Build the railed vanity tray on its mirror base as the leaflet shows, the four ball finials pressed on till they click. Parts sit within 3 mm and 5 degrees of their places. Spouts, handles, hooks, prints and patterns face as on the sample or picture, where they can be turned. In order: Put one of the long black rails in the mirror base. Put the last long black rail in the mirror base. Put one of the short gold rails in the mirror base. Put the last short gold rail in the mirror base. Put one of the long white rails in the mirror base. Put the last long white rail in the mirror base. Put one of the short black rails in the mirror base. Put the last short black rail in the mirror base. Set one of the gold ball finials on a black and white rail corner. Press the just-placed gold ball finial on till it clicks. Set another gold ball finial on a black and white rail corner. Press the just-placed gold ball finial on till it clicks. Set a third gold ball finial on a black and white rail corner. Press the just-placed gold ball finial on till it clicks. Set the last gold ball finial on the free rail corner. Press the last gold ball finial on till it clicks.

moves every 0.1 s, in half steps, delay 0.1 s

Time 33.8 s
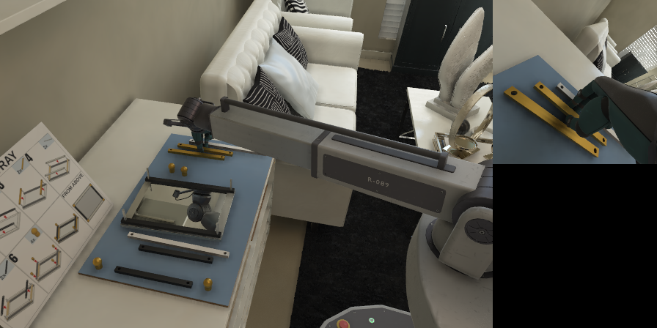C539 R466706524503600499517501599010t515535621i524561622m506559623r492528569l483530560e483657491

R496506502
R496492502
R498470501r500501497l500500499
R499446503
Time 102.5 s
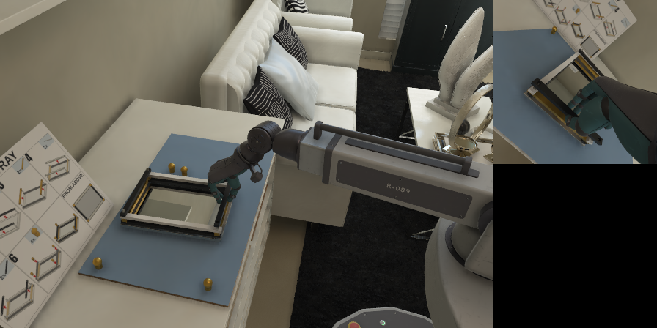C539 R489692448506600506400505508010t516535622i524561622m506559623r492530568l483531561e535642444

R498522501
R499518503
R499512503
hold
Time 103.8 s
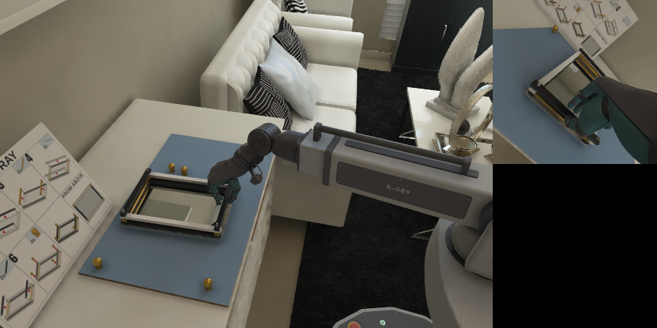C539 R489692448506600506400505508016t516532623i524564623m506562623r492530569l483531561e535642444

R499480503t499496499i500505500r499501506l500501506
R499480503m500503499r499501507l500501505
R498486501i499500500r499501503l500501504
R496492502i499499500r500501503
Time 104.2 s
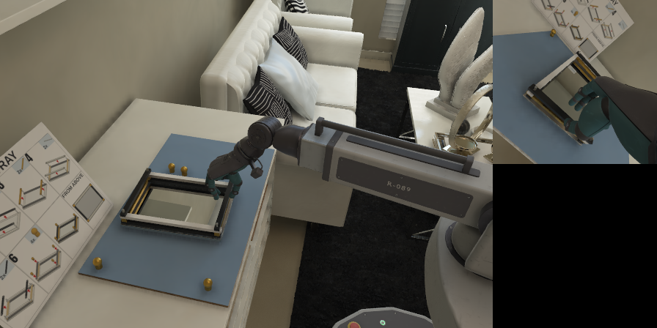C539 R489688448506600506400505508025t515528622i524568623m506567623r491530576l482531566e535639444

Rl500501502
Ri500499500l500501502
R499504503l500500503
Rl500500502
R496504500t500497500i500502500m500502500
R485504483500502500500t500495500i500504500m500504500
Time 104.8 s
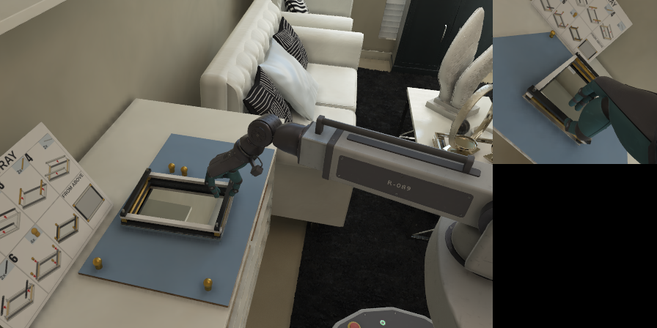C539 R489686448506600506400505508024t515528622i524567623m506567622r492531578l482532570e535638444

R472504460498506501500t500496500
R467504438498518501500
R464504424498528501500
R468504409497538504500
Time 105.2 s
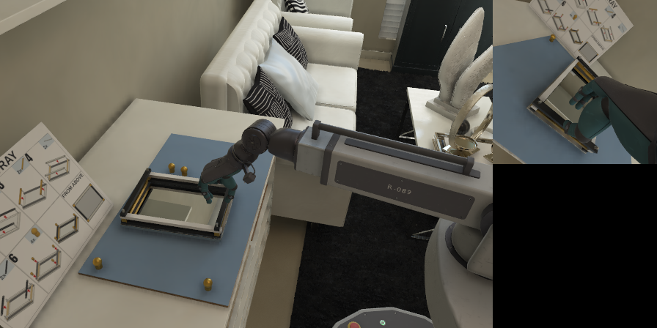C539 R484687438506600505402505517032t515524622i524571623m506571623r492531578l482532570e530637432

R473504400497544504500
R481504394497548504500
R488504393497550504500
R497506395498548505500
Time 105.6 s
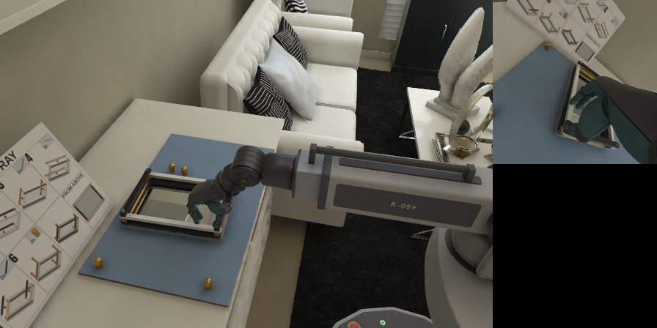C539 R479686415504600502412502547032t515524622i524571623m506571623r492531578l482532570e526637407

R505512398498546505500
R510520409497538504500
R513528423496530502500
R514536445498518501500
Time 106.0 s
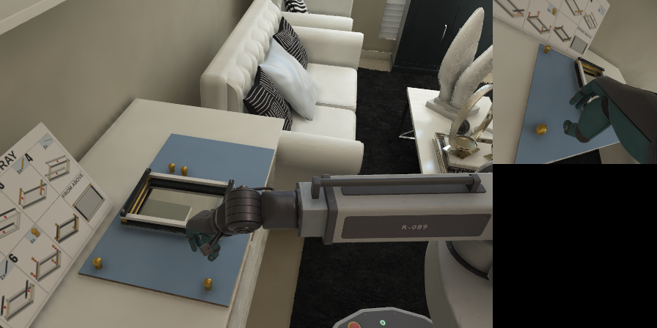C539 R481689394500600501430499572033t515524622i524571623m506571623r492531578l482532570e526640386

R513538465499508498500
R506526484
R499514498497500499500
R497506504
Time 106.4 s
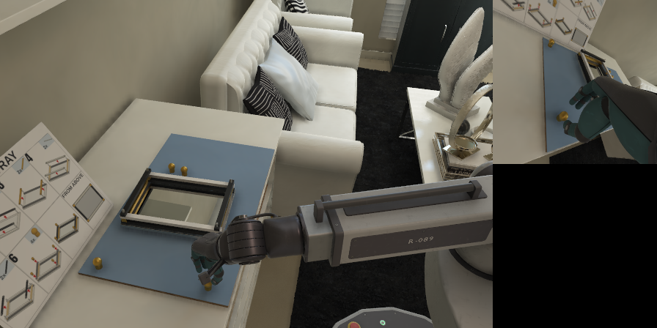C539 R484694387499600500435499576033t515524622i524571623m506571623r492531578l482532570e528643381

hold
R496508502
R494524505499500498500
R491540509
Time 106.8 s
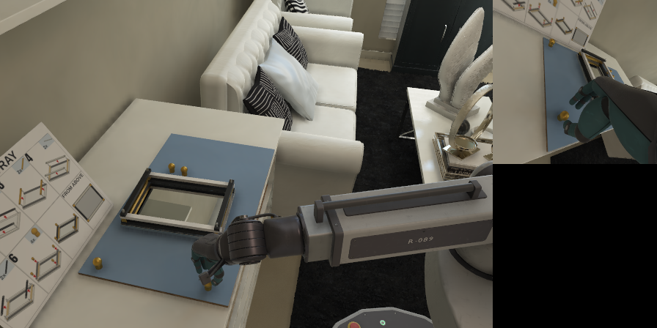C539 R484695387499600500435500576033t515524622i524571623m506571623r492531578l482532570e527644382

R492544506501500497500
R495540504
R497524504
hold
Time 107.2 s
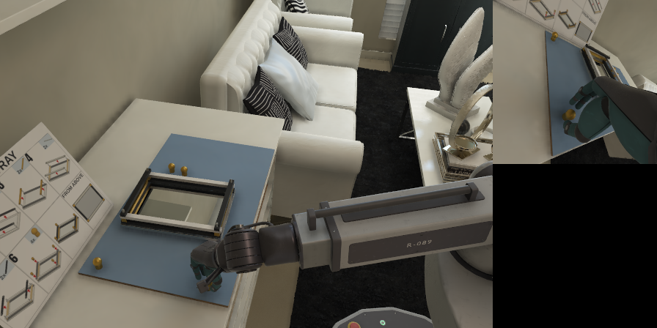C539 R483702388500600500435500576033t515524622i524571623m506571623r492531578l482532570e526649382

hold
Rt500502500m500499500
Rt500505500i500496500m500496500
hold
Rt500504500i500496500m500496500
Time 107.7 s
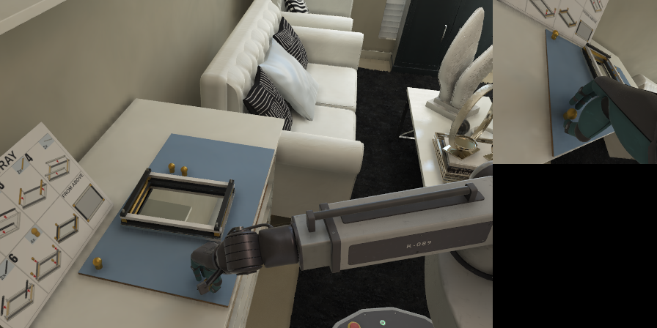C539 R483703388500600500435500576026t515528622i524569623m506568623r492531578l482532570e526650382

Rt500504500i500496500m500496500
Ri500496500m500496500
Rt500504500i500496500m500496500
Rt500504500i500496499m500496500
